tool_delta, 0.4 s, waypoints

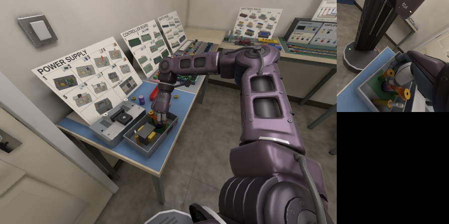R -16 400 349, 0 100 0, -34 0 -94, 17, tips 12 24 104, 20 54 105, 5 54 105, -9 36 47, -18 35 43. Base. Head -31 46. Camera 483, 0 72 70, 100 0 0

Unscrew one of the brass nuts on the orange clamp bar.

R501500492501500577507t500496500i500503500m500503500r500500500l500500500 B500500500
